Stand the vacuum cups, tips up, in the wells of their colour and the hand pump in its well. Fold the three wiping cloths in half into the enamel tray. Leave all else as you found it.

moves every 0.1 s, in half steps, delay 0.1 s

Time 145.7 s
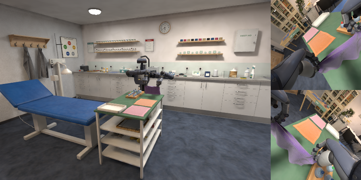C514 R539615784499600498471498404000t514545622i526554625m501553624r490543556l478542551e469572834 L585615763499600499556502583003t518458622i524440625m506440625r490458556l478458551e650592840

hold
hold
hold
hold
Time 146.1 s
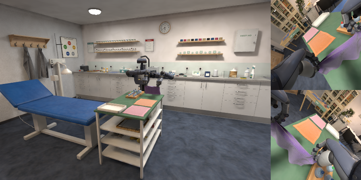C514 R539615784499600498471498404000t514545622i526554625m501553624r490543556l478542551e469572834 L585615763499600499556502583003t518458622i524440625m506440625r490458556l478458551e650592840

hold
hold
hold
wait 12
B500500503
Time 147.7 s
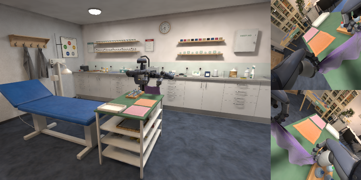C514 R539615784499600498471498404000t514545622i526554625m501553624r490543556l478542551e469572834 L585615763499600499556502583003t518458622i524440625m506440625r490458556l478458551e650592840

B500500509
B500500516
L502500500 B500500524
R502500502 L504500501 B500500531
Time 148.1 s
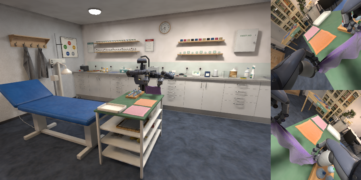C514 R544615785500600498474498403000t514545622i526554625m501553624r490543556l478542551e471572832 L590615765499600499554502584003t517458622i524440625m506440625r490458556l478458551e652592843

B500500537
R502500502 B500500542
L502500502500498500500 B500500548
B500500554
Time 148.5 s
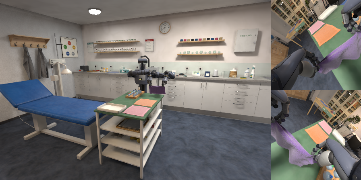C514 R560615787500600498486498401000t514545622i526554625m501553624r490543556l478542551e481572826 L608616773499600498543502590003t517458622i525440625m506440625r490458556l478458551e660592857

R500498500 B500500560
L502498500 B500500564
R502500502500498500500 B500500568
R500500502 Lt503473486i496517493 B500500572
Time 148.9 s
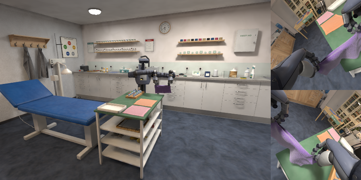C514 R584615795500600498505498400000t515545622i526554625m501552624r490543556l478542551e499572818 L634616790500600498525502597003t516458622i525440625m506440625r490458556l478458551e669592881

B500500576
L502500502 B500500578
B500500580
Lm499516492 B500500581
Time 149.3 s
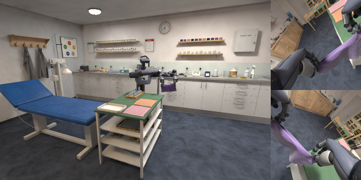C514 R612615810501600498529498404000t515546622i526554625m501552624r490543556l478542551e523572813 L661616818500600498501502600003t515457622i523440625m506440625r490458556l478458551e673592914

B500500582
Ri494485493 Li497517493 B500500583
B500500583
B500500581
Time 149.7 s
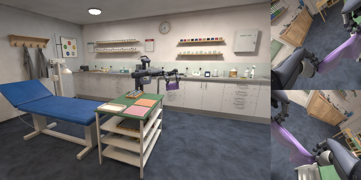C514 R636615834501600499552498415000t515546622i525555625m501552624r490543556l478542551e549572814 L682616854500600498476502597003t513458622i523440625m505440625r490458556l478458551e670592949

B500500579
B500500577
B500500574
B500500570
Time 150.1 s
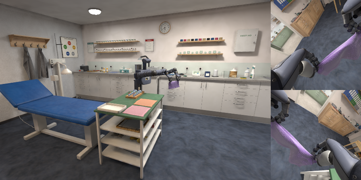C514 R653615862501600499571498430000t515547622i525555625m501552624r490543556l478542551e574572822 L693616892501600498453502588003t512458622i522441625m505440625r490458556l478458551e658592982

Lm500517492 B500500567
B500500562
L500498500 B500500557
B500500551
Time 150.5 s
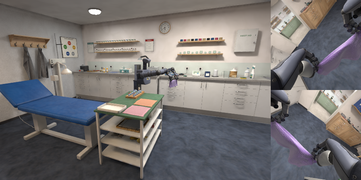C514 R662615887502600499584498445000t515547621i525555625m501552624r490543556l478542551e593572832 L695616925501600499437502577002t512458622i522441625m505440625r490458556l478458551e642592999

L500500498i498516494 B500500546
B500500540
R499500496 B500500533
Lt508472486i498516493 B500500526
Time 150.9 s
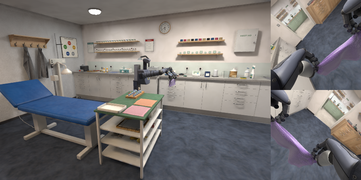C514 R665615905502600499590498457000t515547621i525555625m501552624r490543556l478542551e605572842 L693616947501600499427502568002t511458622i522442625m505440625r490458556l478458551e628592999

L502498498 B500500520
B500500513
R499500494500502500500 Li499516493m500518491
L500500500 B503500501
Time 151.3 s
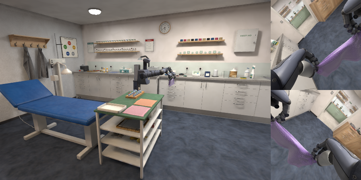C514 R665615912502600499593498462000t515547621i525555625m501552624r490543556l478542551e609572847 L691615955501600499423502564002t511458622i522442625m505439626r490458556l478458551e621592999

B511500500
B520500500
Lt507471485 B528500500
B536500500
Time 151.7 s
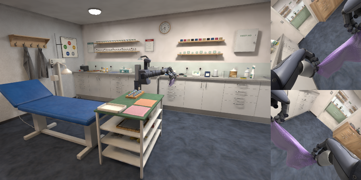C514 R671615910502600499592498462000t515547621i525555625m501552624r490543556l478542551e614572845 L696615953502600499423502564002t513458622i524443625m505440625r490458556l478458551e625592999

B544500500
B551500500
B556500500
B560500500
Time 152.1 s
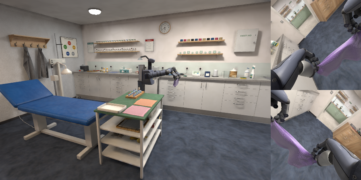C514 R690615903502600499592498462000t515547621i525555625m501552624r490543556l478542551e631572839 L715615946502600499423502564002t513458622i524443625m505440625r490458556l478458551e643592999

L502500500 B564500500
R500500498 B567500500
B568500500
B568500501
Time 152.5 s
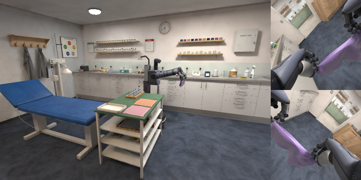C514 R717615893502600499592498462000t515547621i525555625m501552624r490543556l478542551e658572829 L743615936501600499423502564002t513458622i524443625m505440625r490458556l478458551e669592999

B567500501
B565500500
B562500500
B557500500
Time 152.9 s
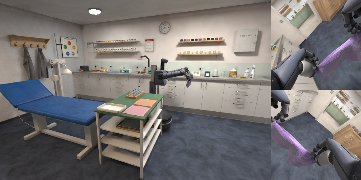C514 R745616883502600499592498462000t515547621i525555625m501552624r490543556l478542551e686572819 L771616926501600499423502564002t513458622i524443625m505440625r490458556l478458551e697592999

B552500501
B545500501
B538500500
B530500500
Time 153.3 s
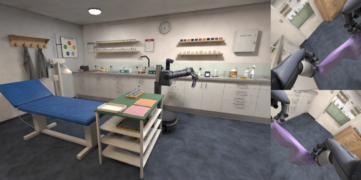C514 R766616875502600500592498462000t515547621i525555625m501552624r490543556l478542551e708572811 L792616918501600499423501564002t513458622i524443625m505440625r490458556l478458551e719592992

B522500500
B513500500
B505500499
B503500496
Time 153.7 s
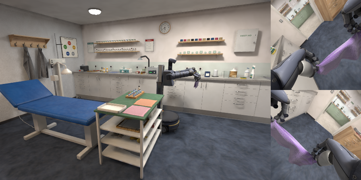C514 R774616872502600500592498462000t515547621i525555625m501552624r490543556l478542551e718572808 L800616916501600499423501564002t513458622i524443625m505440625r490458556l478458551e729592988

B506500491
B510500484
B514500476
L503502496 B518499470
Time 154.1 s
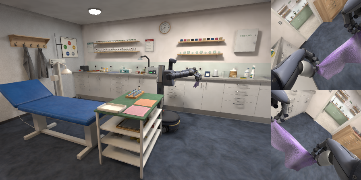C514 R776615867502600499591498459000t515547621i525555625m501552624r490543556l478542551e718572805 L803615909501600499425502566002t513458622i524443625m505440625r490458556l478458551e734592985

L500500498500502500500 B522499465
R499500494 L500500498i496516493 B526499460
B529499455
B532498449
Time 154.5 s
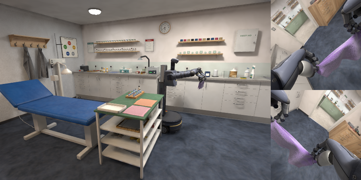C514 R783615847502600499586498448000t515547621i525555625m501552624r490543556l478542551e719572793 L815615886501600498434502575002t513458623i524442625m505441625r490458556l478458551e754592971

B535498443
L501498496 B538498440
B541498436
B543497431
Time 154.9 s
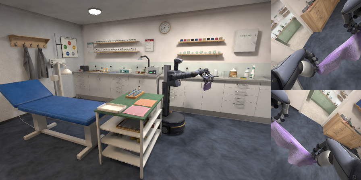C514 R790615815502600499575498434000t515547621i525555625m501552624r490543556l478542551e717572774 L828615847501600498448502586002t513458623i523442625m505441625r490458556l478458551e782592943

R499500496 B545497427
B547497426
B549496424
B550496420
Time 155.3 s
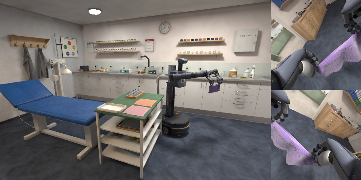C514 R790615773501600498558498419000t515547621i525556625m501552624r490543556l478542551e710572751 L835615796500600498469502595000t514457622i523442625m504444624r490458556l478458551e811592901

L498500498 B551496420
B552496419
B552496418
Li497518493m501512494 B552496418
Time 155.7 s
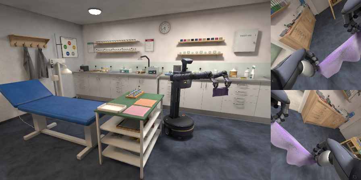C514 R780615728501600498536498407000t515547621i525556625m501552624r490543556l478542551e696572727 L829616739500600498494502600000t515457622i523442625m505446623r490458556l478458551e832592847

B552496418
B551495419
Lt503471484 B550496421
Li497519492 B549496425
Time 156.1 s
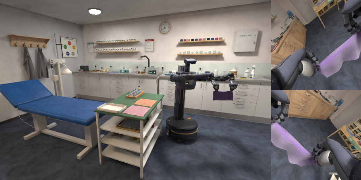C514 R757616687500600498510498401000t515547621i525555625m501552624r490543556l478542551e676572707 L807616685499600498520502598000t518457623i523441626m508446623r490458556l478458551e838592788

B547496426
B545496428
B543496433
B541496437
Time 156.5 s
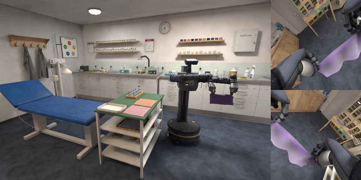C514 R729616656500600498487498401000t515547621i525555625m501552624r490543556l478542551e654572694 L777616642499600499542502591000t518457623i522441626m508447623r490458556l478458551e831592735

B538497441
L502498502 B536497446
B533497451
R500498502 B529498457
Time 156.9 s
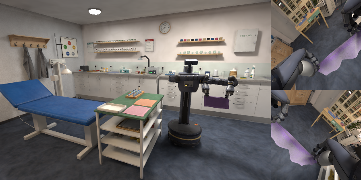C514 R701615636500600498469498405000t515547621i525555625m501552624r490543556l478542551e634572687 L746616614499600499558502581000t518457623i521441626m508448623r490458556l478458551e815592693

B525498464
B522498469
L504498503 B518498475
B514499482
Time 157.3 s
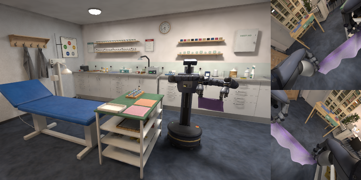C514 R681615626499600498457498410000t515547621i525555625m501552624r490543556l478542551e620572685 L722616598499600499568502573000t519457623i521441626m507448622r490458556l478458551e800592667

R502500502 B510499486
R504498503 L504498503 B507499490
L504498503
B502499499
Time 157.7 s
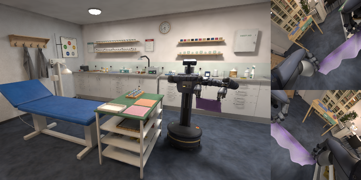C514 R674615623499600498454498411000t515547621i525555625m501552624r490543556l478542551e614572684 L715616593499600499571502571000t519457623i521441626m507449622r490458556l478458551e794592657

B506499498
B512499498
B518499502
B523499505
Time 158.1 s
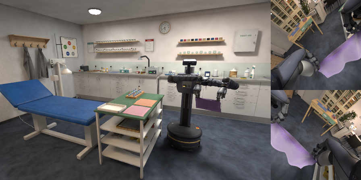C514 R671615620499600498453498412000t515547621i525555625m501552624r490543556l478542551e613572682 L712615590499600499571502570000t519457623i521441626m507449622r490458556l478458551e792592654

B528499508
B533500511
B538500512
B542501511
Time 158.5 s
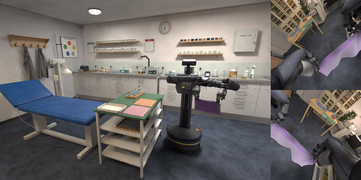C514 R665615608499600498452498412000t515547621i525555625m501552624r490543556l478542551e607572672 L705615578499600499572502570000t519457623i521441626m507449622r490458556l478458551e785592642

B546501510
B550501509
B554501507
B557502507
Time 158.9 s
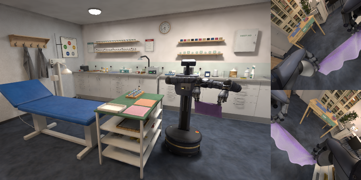C514 R656615589499600498453498412000t515547621i525555625m501552624r490543556l478542551e598572653 L697615559499600499571502570000t519457623i521441626m507449622r490458556l478458551e777592625

B561502507
B564502504
B566502502
B568502501
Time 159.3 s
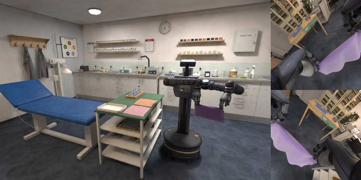C514 R646615564499600498454498411000t515547621i525555625m501552624r490543556l478542551e588572628 L687615534499600499571502571000t519457623i521441626m507449622r490458556l478458551e767592601

B570502500
B571502499
B572501498
B573501497
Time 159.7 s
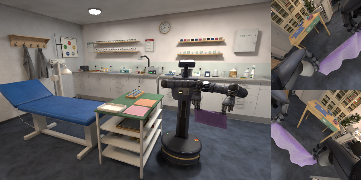C514 R634615535499600498455498411000t515547621i525555625m501552624r490543556l478542551e575572599 L675615506499600499570502571000t519457623i521441626m507449622r490458556l478458551e755592574

B573501498
B572501499
B572501498
B571501498
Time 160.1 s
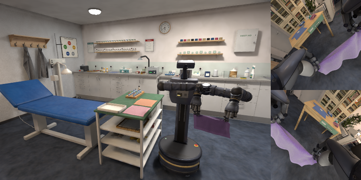C514 R621615505499600498455498411000t515547621i525555625m501552624r490543556l478542551e562572570 L662616477499600499570502571000t519457623i521441626m507449622r490458556l478458551e741592545

B570501498
B568500498
B566500498
B564500499
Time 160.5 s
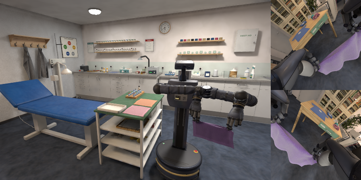C514 R607615477499600498454498411000t515547621i525555625m501552624r490543556l478542551e549572541 L649616448499600499570502571000t519457623i521441626m507449622r490458556l478458551e728592516

B561500500
B557500500
B554500500
B550500500
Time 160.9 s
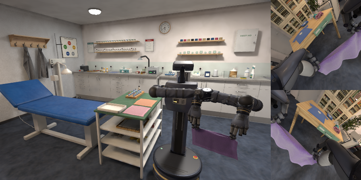C514 R597615453499600498455498411000t515547621i525555625m501552624r490543556l478542551e537572517 L638616424499600499570502571000t519457623i521441626m507449622r490458556l478458551e717592491

B546500500
B542500500
B538500500
B533500500
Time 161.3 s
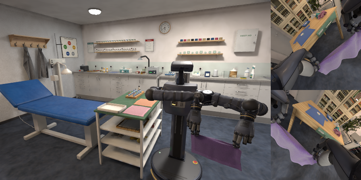C514 R588615435499600498455498411000t515547621i525555625m501552624r490543556l478542551e529572498 L629616406499600499570502571000t519457623i521441626m507449622r490458556l478458551e708592472

B528500500
B523500500
B518500500
B513500501
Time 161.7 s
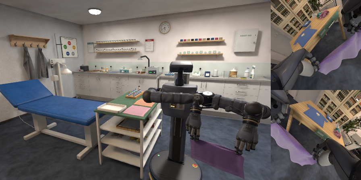C514 R583615424499600498455498411000t515547621i525555625m501552624r490543556l478542551e523572486 L624616395499600499570502571000t519457623i521441626m507449622r490458556l478458551e703592460

B507500501
hold
hold
hold
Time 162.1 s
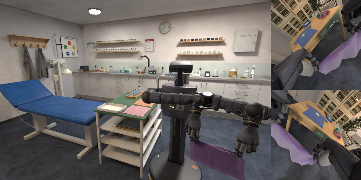C514 R582615422499600498454498411000t515547621i525555625m501552624r490543556l478542551e522572483 L623616393499600499570502571000t519457623i521441626m507449622r490458556l478458551e701592457

hold
hold
hold
hold
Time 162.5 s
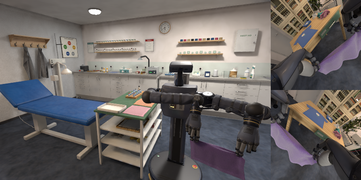C514 R582615422499600498455498411000t515547621i525555625m501552624r490543556l478542551e522572483 L623616393499600499570502571000t519457623i521441626m507449622r490458556l478458551e701592457

hold
hold
hold
hold
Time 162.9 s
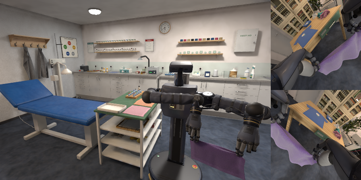C514 R582615422499600498455498411000t515547621i525555625m501552624r490543556l478542551e522572483 L624615393499600499570502571000t519457623i521441626m507449622r490458556l478458551e701592457

hold
hold
hold
hold
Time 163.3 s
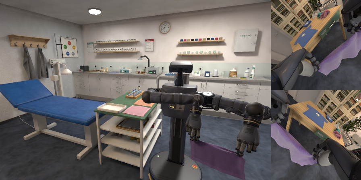C514 R582615422499600498455498411000t515547621i525555625m501552624r490543556l478542551e522572483 L624615393499600499570502571000t519457623i521441626m507449622r490458556l478458551e701592457

hold
hold
hold
hold
